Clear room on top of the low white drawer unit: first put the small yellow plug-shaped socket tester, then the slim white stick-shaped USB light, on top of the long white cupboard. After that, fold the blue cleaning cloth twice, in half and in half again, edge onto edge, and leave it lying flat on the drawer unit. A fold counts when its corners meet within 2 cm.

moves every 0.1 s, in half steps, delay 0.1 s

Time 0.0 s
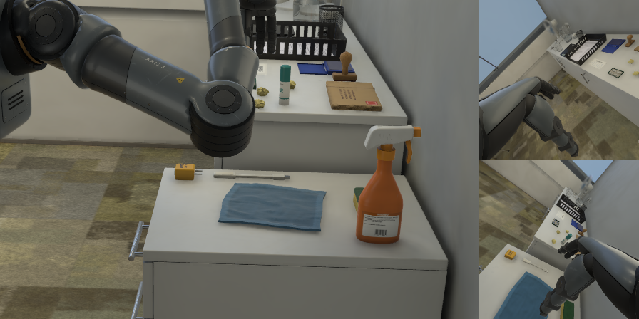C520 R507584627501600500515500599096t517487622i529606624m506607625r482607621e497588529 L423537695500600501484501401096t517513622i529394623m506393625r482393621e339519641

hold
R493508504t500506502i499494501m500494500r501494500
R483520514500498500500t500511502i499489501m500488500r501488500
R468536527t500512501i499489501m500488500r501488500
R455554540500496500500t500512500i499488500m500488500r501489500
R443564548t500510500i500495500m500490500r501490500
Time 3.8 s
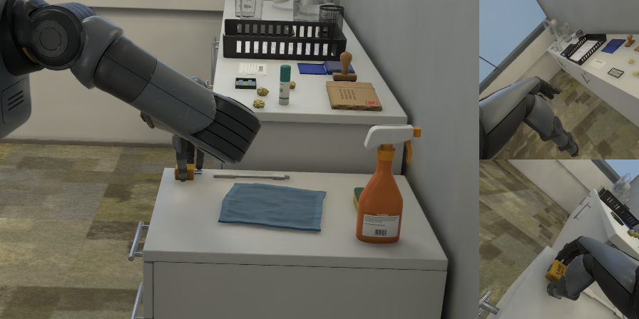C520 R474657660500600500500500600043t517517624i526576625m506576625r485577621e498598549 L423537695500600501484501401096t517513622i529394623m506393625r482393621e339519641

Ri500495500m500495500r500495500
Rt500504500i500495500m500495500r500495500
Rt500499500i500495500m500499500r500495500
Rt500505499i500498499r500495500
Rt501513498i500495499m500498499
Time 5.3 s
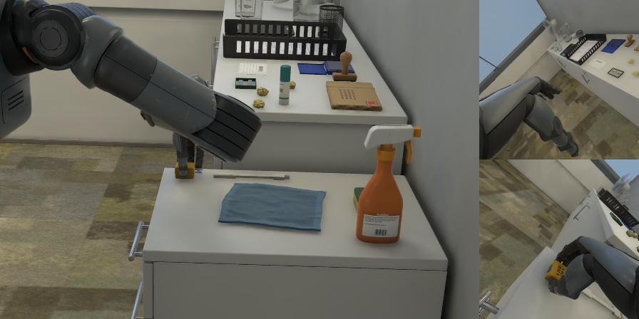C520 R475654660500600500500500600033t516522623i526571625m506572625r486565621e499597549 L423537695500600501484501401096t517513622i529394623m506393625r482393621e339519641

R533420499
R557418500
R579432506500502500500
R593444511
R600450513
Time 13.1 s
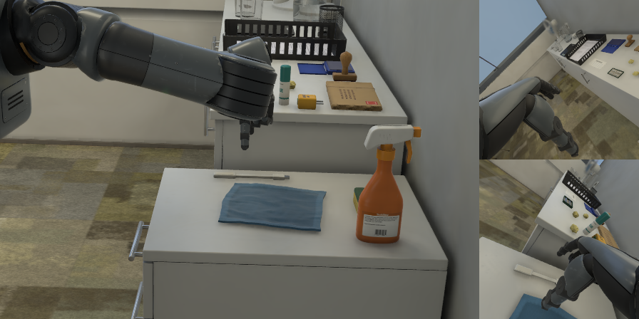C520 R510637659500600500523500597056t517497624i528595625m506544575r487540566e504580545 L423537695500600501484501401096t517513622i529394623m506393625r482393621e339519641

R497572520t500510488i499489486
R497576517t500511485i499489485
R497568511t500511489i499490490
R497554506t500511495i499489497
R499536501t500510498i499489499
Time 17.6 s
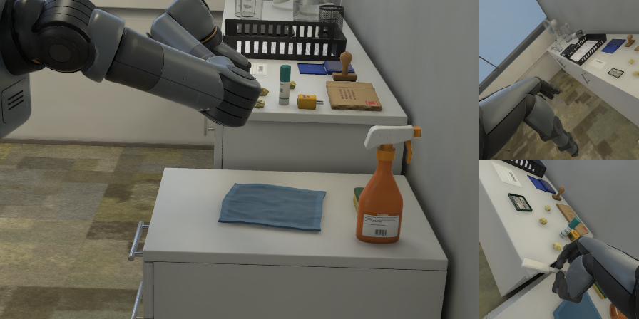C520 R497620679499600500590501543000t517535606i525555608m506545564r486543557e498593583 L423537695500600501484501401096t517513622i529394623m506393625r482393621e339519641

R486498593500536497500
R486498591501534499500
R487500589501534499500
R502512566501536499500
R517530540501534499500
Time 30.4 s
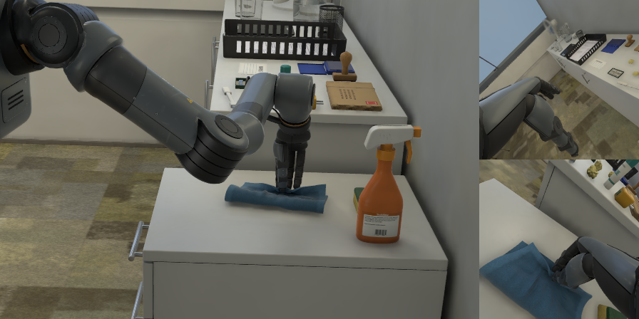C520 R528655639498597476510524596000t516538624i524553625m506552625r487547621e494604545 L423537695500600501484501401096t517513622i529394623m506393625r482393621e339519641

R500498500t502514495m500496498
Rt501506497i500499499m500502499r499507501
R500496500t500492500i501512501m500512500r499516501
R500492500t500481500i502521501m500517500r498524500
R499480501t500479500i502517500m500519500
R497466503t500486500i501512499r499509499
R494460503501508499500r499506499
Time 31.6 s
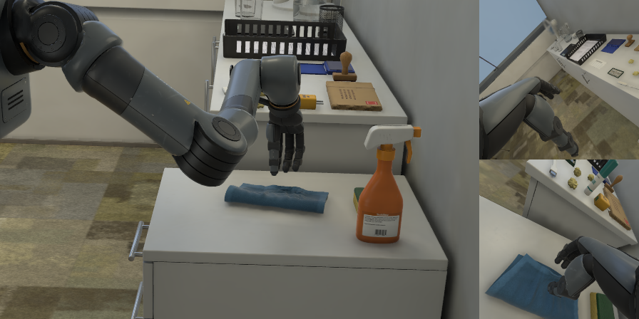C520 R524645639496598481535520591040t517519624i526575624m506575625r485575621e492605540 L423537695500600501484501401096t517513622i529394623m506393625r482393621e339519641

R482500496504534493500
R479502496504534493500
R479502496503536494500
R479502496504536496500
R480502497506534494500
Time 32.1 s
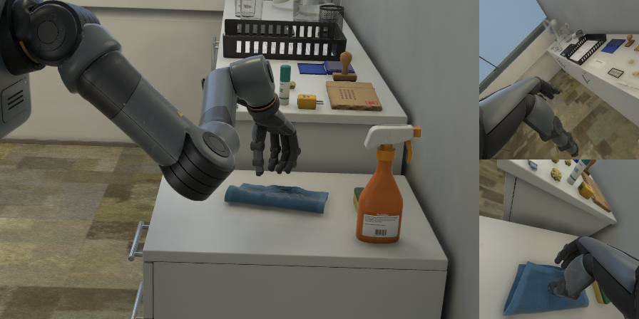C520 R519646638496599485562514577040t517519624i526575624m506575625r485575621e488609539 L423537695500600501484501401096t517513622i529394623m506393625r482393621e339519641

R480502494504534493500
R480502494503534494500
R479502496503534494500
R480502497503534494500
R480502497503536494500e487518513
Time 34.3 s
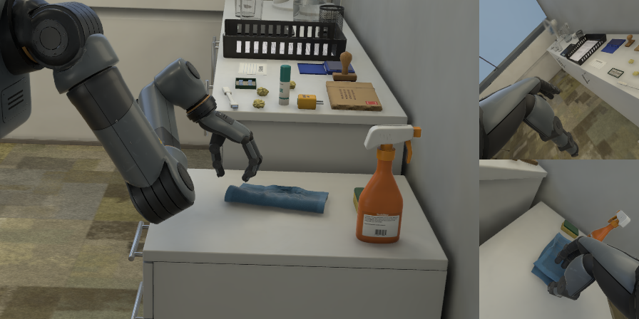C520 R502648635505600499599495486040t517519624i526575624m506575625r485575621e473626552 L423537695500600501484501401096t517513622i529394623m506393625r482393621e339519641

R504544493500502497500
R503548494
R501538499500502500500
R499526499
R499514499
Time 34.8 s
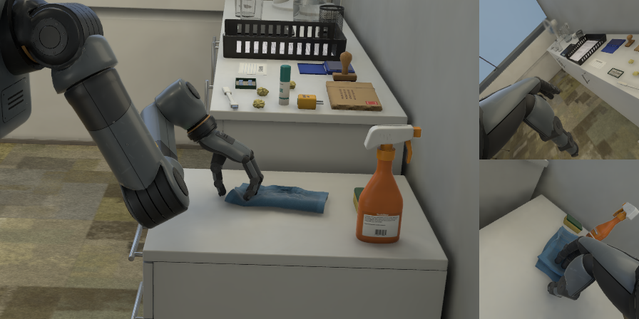C520 R504658634507600499598493484040t516518624i526575624m506574624r485575621e471627549 L423537695500600501484501401096t517513622i529394623m506393625r482393621e339519641

Rm500501500
hold
Rt501499500
Rt501503500i500498500m500498501r500498500
Rt501505500i500496500m500496500r500496500
Rr500496500
Ri500496500m500495500r500496500
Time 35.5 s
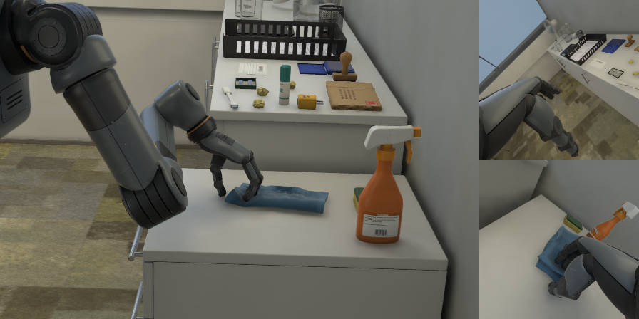C520 R504658634507600499598493484039t516519624i526574624m506574624r485574621e470627549 L422537694500600501484501401096t517513622i529394623m506393625r482393621e339519641

R501512499t501505500i500496500r500496500
Rt501506500i500496500m500496501r500496500
Ri500496500m500496500r500496500
R499512499t500506500i500496500m500496500r500496500
Rt500506500i500496500m500495500r500496500
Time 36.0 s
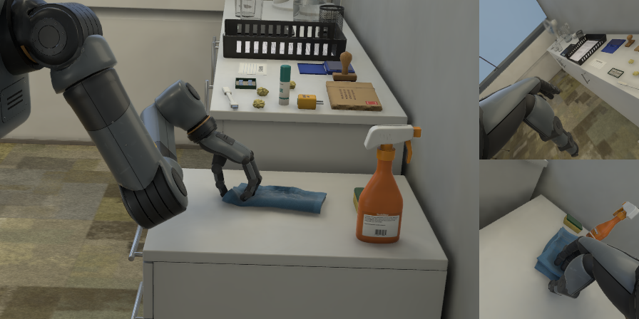C520 R504658634507600499598493484029t517523624i526569625m506568624r486567621e471627549 L422537694500600501484501401096t517513622i529394623m506393625r482393621e339519641

Ri500496500r500496500
Rt500506499i500495500m500496500r500496500
Rt500507499i500495500m500496500r500496500
Ri500495500m500496501r500496500
Rt500504500i500495500m500496501r500496500
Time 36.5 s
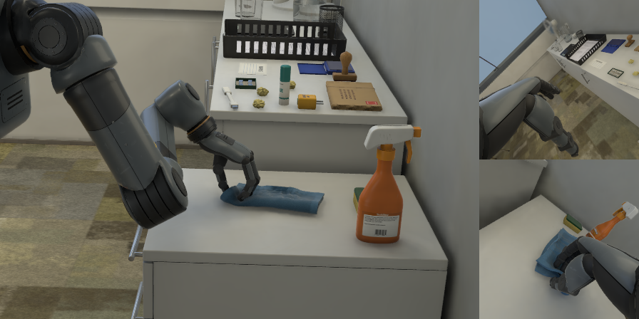C520 R504658634508600499598492484016t516531623i525564625m506562624r486561621e471627549 L422537694500600501484501401096t517513622i529394623m506393625r482393621e339519641

Rt500503500i499495500m500496500r500496500
Rt500504500i499494500m500495500r500495500
Rt500504500i499494500m500495500r500495500
Rt500505500i500499499r500495500
Rt501506500m500499500r500495500
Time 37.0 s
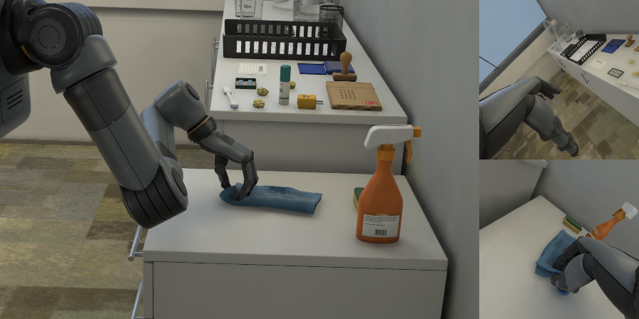C520 R504657634508600499598492484008t516534624i525559626m506557625r487555621e471627549 L422537694500600501484501401096t517513622i529394623m506393625r482393621e339519641

R497512500t501507500r500495500
Rr500495500
R499512499t502511496i499494499m500496499r500501500
Rt503521492i499488497m500492498r500501500
Rt504527487i499484494m500490496
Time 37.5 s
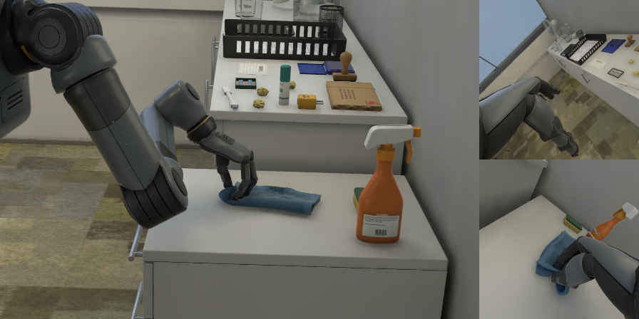C520 R504658634508600499598492484004t516538624i525560624m506557625r487549621e471627549 L422537694500600501484501401096t517513622i529394623m506393625r482393621e339519641

hold
hold
R500494497500502503500t504524489
R506476497500506503500
R521462496500508503500
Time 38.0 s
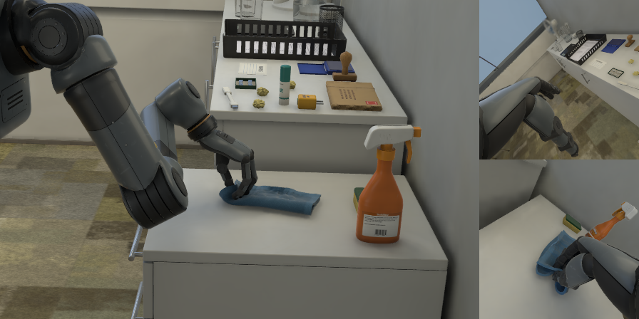C520 R504655634507600499598493482000t516541623i524558624m506556625r487551621e471627550 L423537695500600501484501401096t517513622i529394623m506393625r482393621e339519641

R537456491501510504500
R555464484501510504500
R571476480500510503500
R578488479500512503500e524486499
R576496480501512504500e521486499
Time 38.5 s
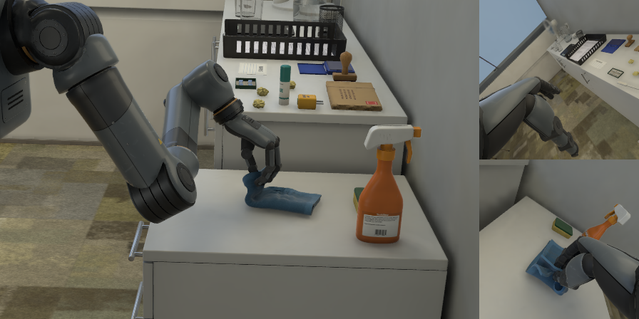C520 R520648630503600499596497472000t516541623i524558624m506556625r487551621e475625551 L423537695500600501484501401096t517513622i529394623m506393625r482393621e339519641

R578504479503512503500e517488500
R574510480501512501500e516488501
R558514484501510501500
R540514489500506500500
R520508494500502500500
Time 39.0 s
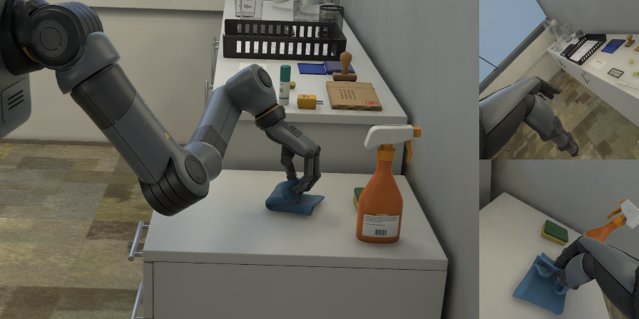C520 R536650625500600500593500464000t515541623i524557624m506556625r487551621e478622552 L423537695500600501484501401096t517513622i529394623m506393625r482393621e339519641

hold
hold
hold
R506500497
R514500494
R517500494
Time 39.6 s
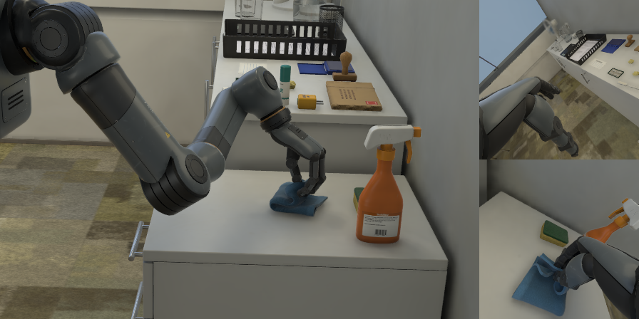C520 R539650625500600500593500463000t515541623i524557624m506556625r487551621e479622552 L423537695500600501484501401096t517513622i529394623m506393625r482393621e339519641

R514500497
R508500500
hold
hold
R499490499
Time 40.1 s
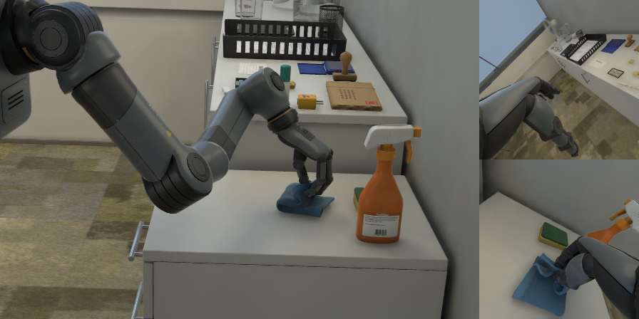C520 R541650624500600500593500463000t515541623i524557624m506556625r487551621e480621552 L423537695500600501484501401096t517513622i529394623m506393625r482393621e339519641

R500480500
R504476499
R507478499
R511488497
R516496496
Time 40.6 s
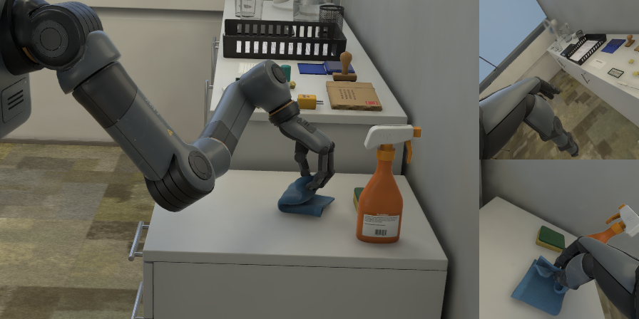C520 R542646624500600500593500463000t515541623i524557624m506556625r487551621e481620553 L423537695500600501484501401096t517513622i529394623m506393625r482393621e339519641

R513508496
R508516497
R504522499
R501522499
R499514499
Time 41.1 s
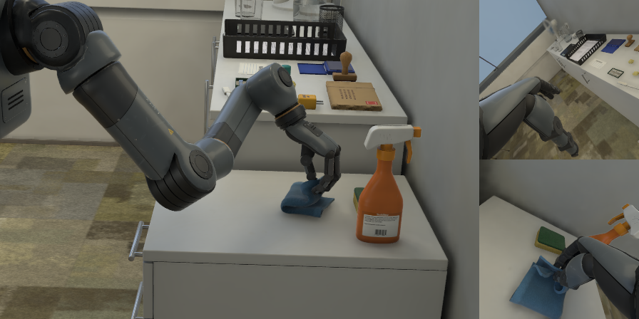C520 R545649623500600500593500463000t515541623i524557624m506556625r487551621e481621552 L423537695500600501484501401096t517513622i529394623m506393625r482393621e339519641

hold
hold
R500500500
R500506500t504521491i499488496m500493497r500502500
R500512500t503506497i500498499m500501499r499509500
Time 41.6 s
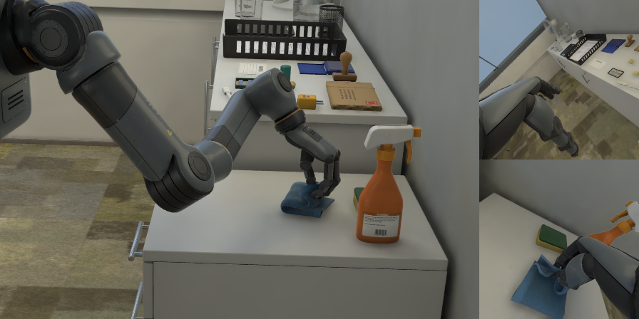C520 R545651623500600500593500463000t515541623i524557624m506556625r487551621e480621552 L423537695500600501484501401096t517513622i529394623m506393625r482393621e339519641

R500510500t502489500i501509500m500510500r499515500
Rt501483501i501512501m500513500r498517500
R500490500t501481501i501513500m500512500
R503476500t500489500i501506500m500506500e511492500
R504468501t500497500
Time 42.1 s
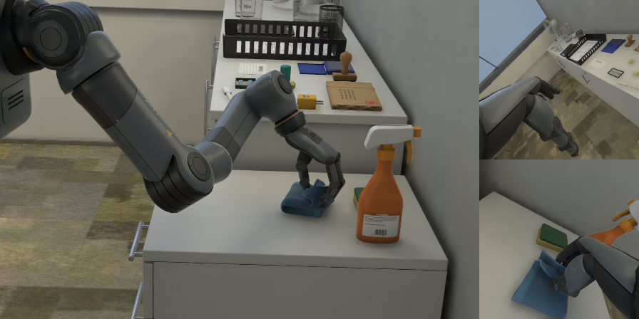C520 R545650623500600500593500463031t517523624i526571624m506570624r485570621e481620552 L423537695500600501484501401096t517513622i529394623m506393625r482393621e339519641

R504468499
R501484496
R496510493
R490534490
R490544490
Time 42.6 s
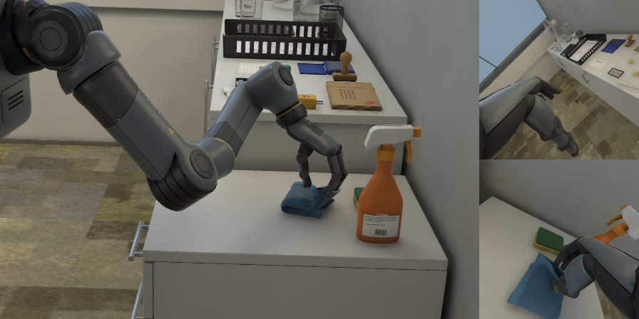C520 R545648622500600500593500463031t517523624i526571624m506570624r485570621e482620552 L423537695500600501484501401096t517513622i529394623m506393625r482393621e339519641

R494542494
R497536497
R499526499
hold
R500512500i500499500m500500501
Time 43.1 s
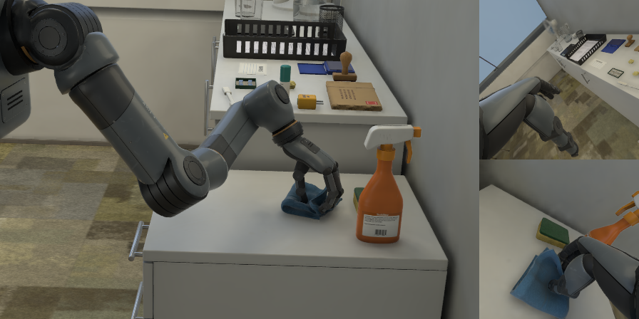C520 R544656621501600501593500463031t517523624i526570624m506570624r485571621e479622550 L422537694500600501484501401096t517513622i529394623m506393625r482393621e339519641

hold
hold
R499492499t500501500m500501501
R499468496i500500501e510492496
R494436489m500501501e514486491
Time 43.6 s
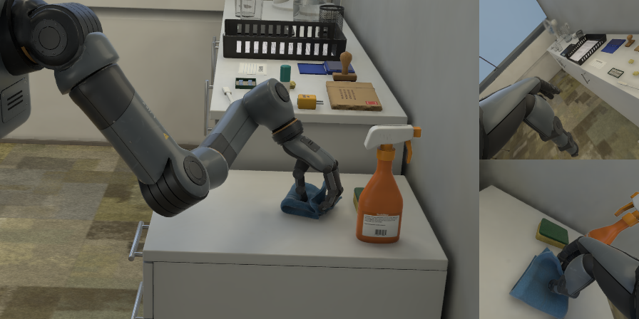C520 R544653621500600500593500463030t517523624i526570625m506570625r485571621e479621549 L423537695500600501484501401096t517513622i529394623m506393625r482393621e339519641

R490410479e514486489
R486402469m500500499e511488486
R483410466i500500499m500500499e510488484
R484432470
R490454479
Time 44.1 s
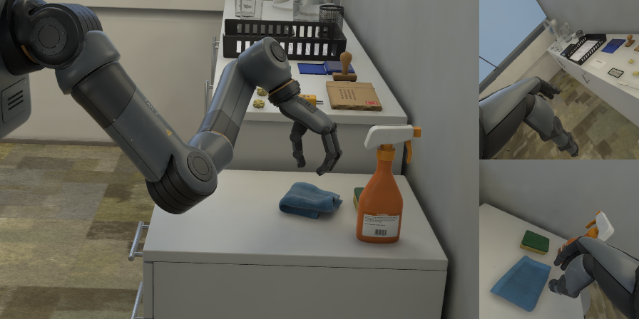C520 R540630613500600501593500463030t517524624i526569625m506570624r485571621e482618545 L423537695500600501484501401096t517513622i529394623m506393625r482393621e339519641

R496476490
hold
hold
R500500500
R501502499
R508512506500500503500
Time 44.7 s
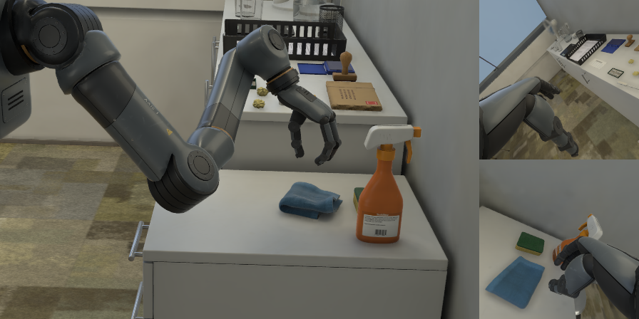C520 R539627612500600500593500463030t517524624i526570624m506570624r485571621e482618545 L423537695500600501484501401096t517513622i529394623m506393625r482393621e339519641

R518528513501500507500
R534548523504498510500
R545564528506496514500
R550574532507496516500
R548578531507496516500
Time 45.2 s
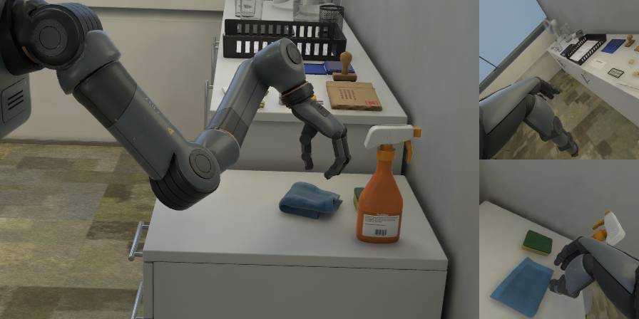C520 R547639617490599503593510465030t517524624i526570624m506570624r485571621e483618552 L423537695500600501484501401096t517513622i529394623m506393625r482393621e339519641

R533574521504496510500e504498518
R517564511503498503500e499502504
R506546503503500500500
R499530501
R499514499
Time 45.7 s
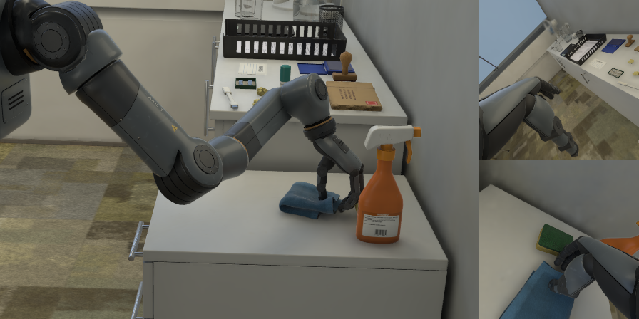C520 R553656621484598506593517467030t517524624i526570624m506570624r485571621e483619554 L423537695500600501484501401096t517513622i529394623m506393625r482393621e339519641

R500506500
hold
hold
R499506499503500511500t500503500i500498500m500498500r500497500
R497508500507500521500t500505500i500496500m500495500r500495500
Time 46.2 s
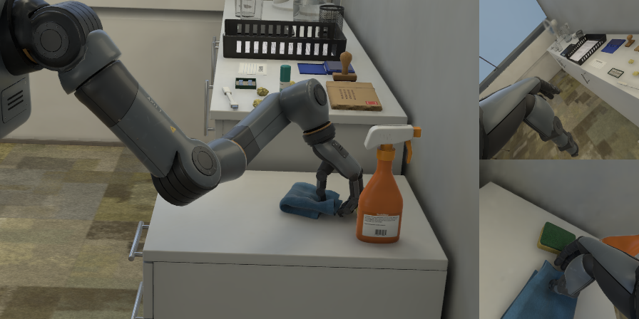C520 R553657621483598506593518468030t517524624i526570624m506570624r485570621e483619555 L422537695500600501484501401096t517513622i529394623m506393625r482393621e339519641

R497508500507500524500r500495500
R497508500507500521500t500504500i500496500m500495500r500494500
R496508501504500516500t500504500i500497500m500495500r500494500
R493506501503500511500t500504500i500497501m500495500r501494500
R492504503t500504500i500498501m500495500r501494500
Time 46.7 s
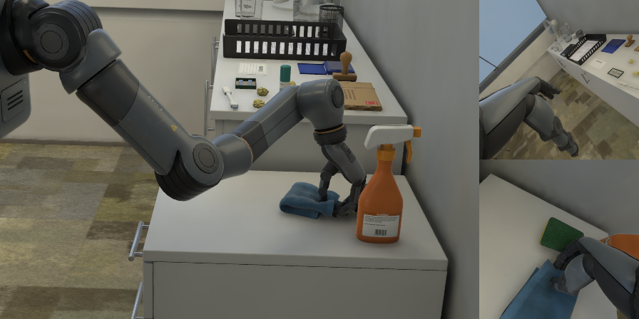C520 R552657622467594512588535469017t517530624i525563624m506563624r486562621e484618558 L422537694500600501484501401096t517513622i529394623m506393625r482393621e339519641

R492504503t500505500i500497500m500495500r501494500
R492504503t500505500i500495500m500495500r501494500
R493502501t500505500i500495500m500495500r501494500
R494502503t500506500i500495500m500495500r501494499
R496502501t500507500i499494500m500495500r501494499
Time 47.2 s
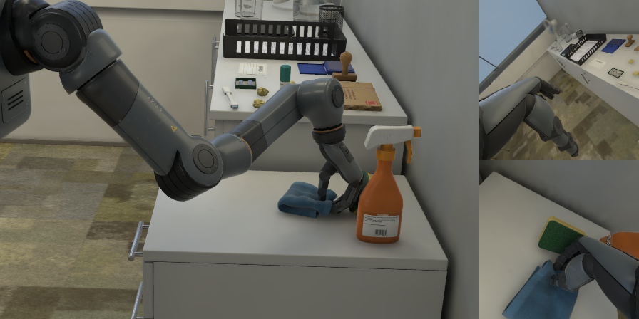C520 R551657622465593513588537469006t517534624i524558625m506555625r487553622e484619558 L422537695500600501484501401096t517513622i529394623m506393625r482393621e339519641

Rt500503499i499494500m500495500
Ri499493499m500494499
Rt501505498i499493498m500496499
Rt501516496i499493497m500497498
Rt502524493i499491496m500496497
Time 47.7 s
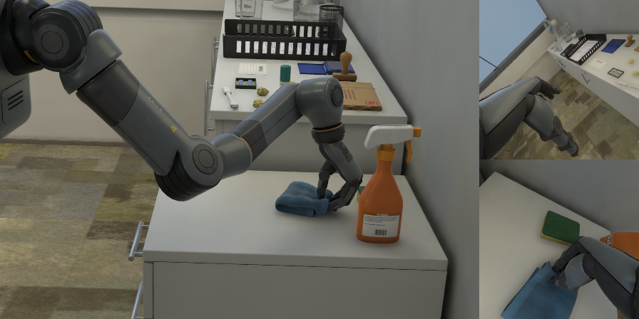C520 R551657623465593513588537469003t516532625i524552625m506551625r487548621e484619558 L422537695500600501484501401096t517513622i529394623m506393625r482393621e339519641

Rt503529490i499488495m500494496
hold
R499504499
R499502499
R497492500499500499500i499487494
R497482500499500496500
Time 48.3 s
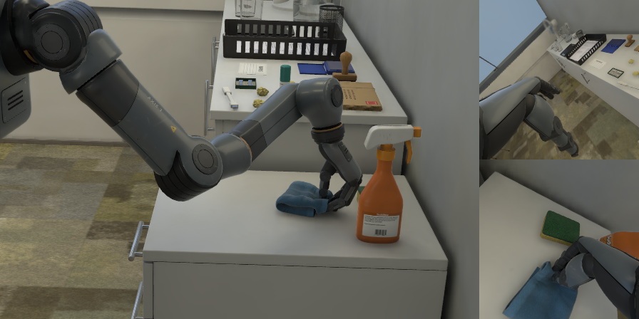C520 R550656623465593513588537469000t516538624i524553625m506553625r487548621e483619558 L423537695500600501484501401096t517513622i529394623m506393625r482393621e339519641

R493472501497500492500
R490468504497500489500
R483470506494500486500
R477476509493498484500
R476486510493500484500
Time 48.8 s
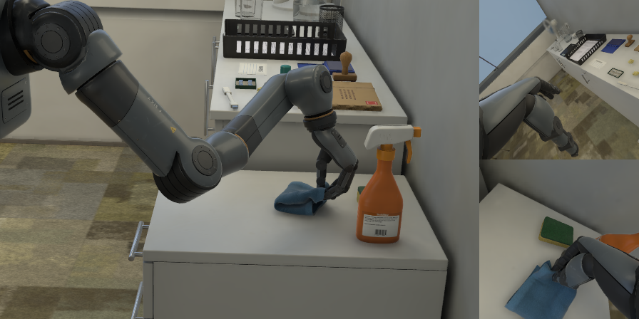C520 R548649623475596509591527468000t516539624i524553625m506553626r487548621e483619556 L423537695500600501484501401096t517513622i529394623m506393625r482393621e339519641

R477494509494500483500
R486500506
R494500503
hold
hold
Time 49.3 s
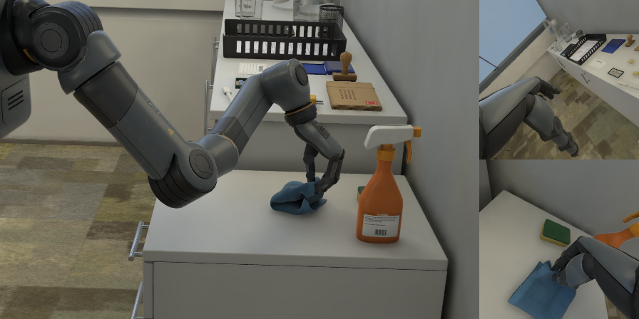C520 R544648625484598506593517468000t516539624i524554625m506554626r487548621e481620555 L423537695500600501484501401096t517513622i529394623m506393625r482393621e339519641

R499510499499504499500e501498496
R499520496499508496500
R499522496499508496500
R499520496499508496500
R499514496
